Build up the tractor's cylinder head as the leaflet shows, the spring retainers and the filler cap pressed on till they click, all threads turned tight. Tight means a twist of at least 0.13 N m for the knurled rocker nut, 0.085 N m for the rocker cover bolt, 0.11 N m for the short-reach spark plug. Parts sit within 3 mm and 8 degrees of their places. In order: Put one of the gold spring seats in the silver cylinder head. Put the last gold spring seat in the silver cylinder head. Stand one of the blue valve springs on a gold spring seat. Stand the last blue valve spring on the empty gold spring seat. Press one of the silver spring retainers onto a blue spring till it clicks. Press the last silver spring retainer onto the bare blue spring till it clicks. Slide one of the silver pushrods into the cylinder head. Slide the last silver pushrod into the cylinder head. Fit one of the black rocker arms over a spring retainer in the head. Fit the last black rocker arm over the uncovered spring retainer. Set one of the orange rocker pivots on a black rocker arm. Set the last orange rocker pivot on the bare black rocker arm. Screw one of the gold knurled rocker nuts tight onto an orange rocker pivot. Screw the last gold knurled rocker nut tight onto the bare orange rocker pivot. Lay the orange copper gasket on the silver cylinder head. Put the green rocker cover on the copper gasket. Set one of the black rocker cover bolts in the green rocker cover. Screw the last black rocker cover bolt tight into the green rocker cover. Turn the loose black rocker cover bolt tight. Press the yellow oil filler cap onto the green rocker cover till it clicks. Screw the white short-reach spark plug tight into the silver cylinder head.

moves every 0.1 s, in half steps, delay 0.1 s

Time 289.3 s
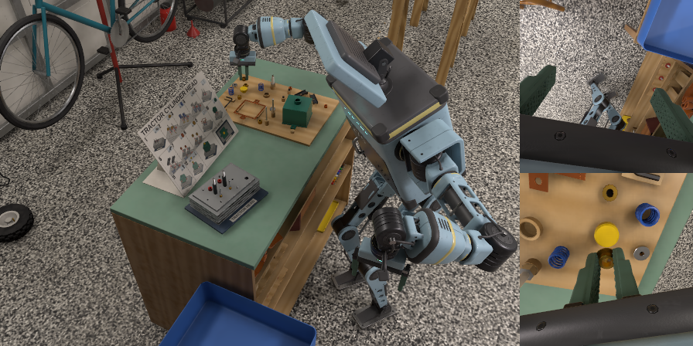C544 R471828731500600500400500502016e548763727 L567786442500600500409500542110e636764449

R490474394500484500500
R490474394500486500500
R490474394498486499500
R490474394498484499500
R490472394501484498500
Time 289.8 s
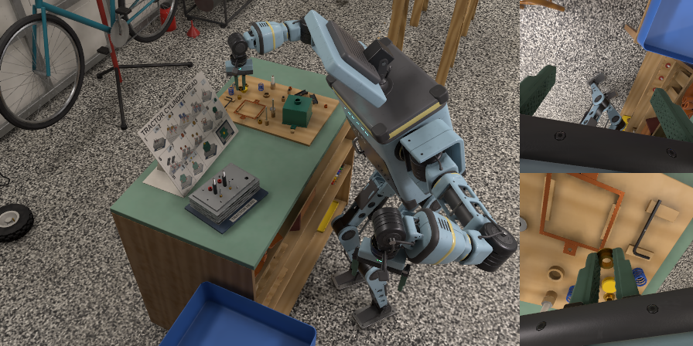C544 R469821703500600500401500488016e542764725 L567786442500600500409500542110e636764449

R490472394500484500500
R490474394498484499500
R489474396498486499500
R490474394500486500500
R490472394500484500500e435500459
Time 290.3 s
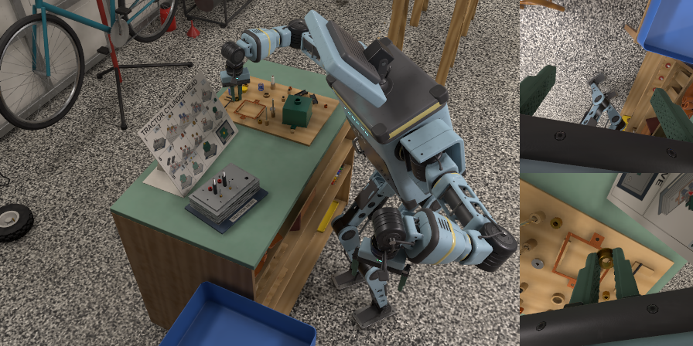C544 R466813674500600500403500474016e527766718 L567786442500600500409500542110e636764449

R490474394500484500500
R490472394500484500500
R490474394500484500500
R490472394498486499500
R491474392498486499500e438490429
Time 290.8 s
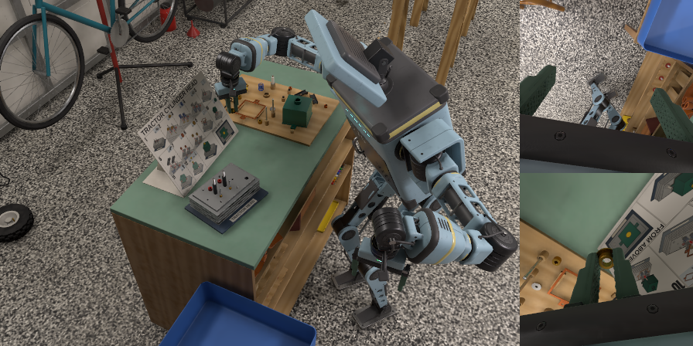C544 R464807649500600500408500461016e512766707 L567786442500600500409500542110e637764449

R490474394500484500500
R490472394500484500500
R490474394500486500500
R490474394499486502500
R489474396499484502500e462480407
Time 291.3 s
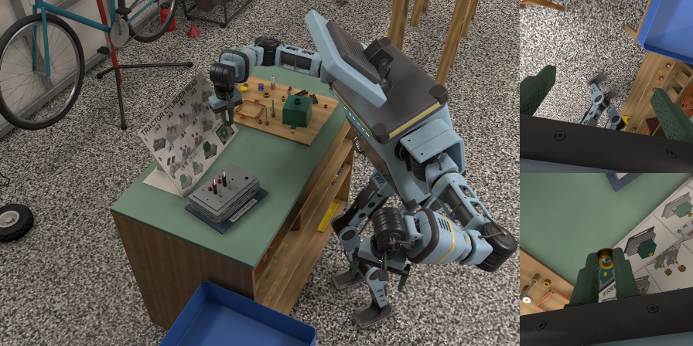C544 R461800620501600500414501449016e497763685 L567786442500600500409500542110e636764449

R490472394500484500500e472466409
R492472395500484500500e478460406
R491472392497484501500e484464402
R490476394497484501500
R490476394499486502500
